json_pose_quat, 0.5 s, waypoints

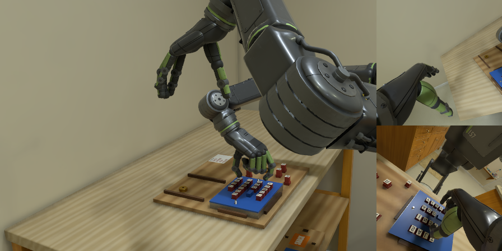R 416 -40 78, 0 0 -100, -99 13 0, 41, tips 15 8 120, 15 83 117, 6 44 75, -10 40 66, -21 39 59. L 443 254 369, 0 0 -100, -100 0 0, 96, tips 15 12 123, 21 -106 124, 4 -106 125, -13 -107 122, -28 -104 102. Base. Camera 147 936 515, 40 -87 -27, -91 -41 -5
{"right": {"position": [0.416, -0.040, 0.078], "rotation": [0.002, 0.660, -0.751, 0.000], "gripper": 0.041, "thumb": [0.015, 0.008, 0.120], "index": [0.015, 0.083, 0.117], "middle": [0.006, 0.044, 0.075], "ring": [-0.010, 0.040, 0.066], "little": [-0.021, 0.039, 0.059]}, "left": {"position": [0.443, 0.254, 0.369], "rotation": [0.001, 0.707, -0.707, -0.001], "gripper": 0.096, "thumb": [0.015, 0.012, 0.123], "index": [0.021, -0.106, 0.124], "middle": [0.004, -0.106, 0.125], "ring": [-0.013, -0.107, 0.122], "little": [-0.028, -0.104, 0.102]}, "base": [0.000, 0.000, 0.000]}

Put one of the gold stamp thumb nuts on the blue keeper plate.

{"right": {"position": [0.421, -0.171, 0.077], "rotation": [0.001, 0.651, -0.759, 0.000], "gripper": 0.022, "thumb": [0.017, 0.023, 0.107], "index": [0.017, 0.070, 0.107], "middle": [0.006, 0.044, 0.074]}}
